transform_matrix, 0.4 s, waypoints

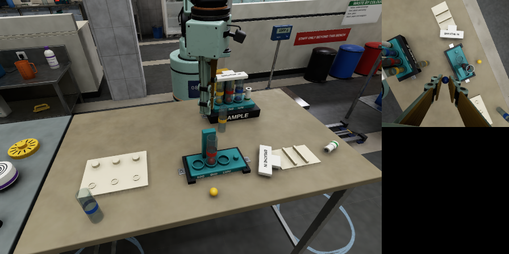R 720 -116 1042, -1 0 -100, 84 -55 -1, 23. Base. Camera 1230 -269 1369, -77 15 -61, 21 98 -2
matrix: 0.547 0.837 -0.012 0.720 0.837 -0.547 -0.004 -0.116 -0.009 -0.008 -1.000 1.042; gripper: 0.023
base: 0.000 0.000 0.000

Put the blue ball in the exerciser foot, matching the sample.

matrix: 0.225 0.974 0.003 0.809 0.974 -0.225 0.001 -0.089 0.001 0.003 -1.000 1.050; gripper: 0.020
